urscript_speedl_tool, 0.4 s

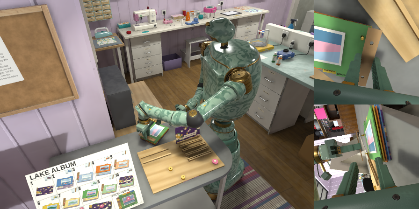R 28 879 1015, -79 18 -58, 10 98 16, 32. L -120 876 887, 0 100 0, -54 0 -84, 21. Base. Camera 936, -4 59 81, 100 7 0

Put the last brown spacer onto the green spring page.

speedl(in_tool([0.000, 0.000, 0.000, 0.00, 0.00, 0.00]), a=5) # right
rq_move(180) # right
speedl(in_tool([-0.004, -0.035, 0.021, 0.00, 0.00, 0.00]), a=5) # left
rq_move(254) # left
set_base([0.000, 0.000, 0.000])
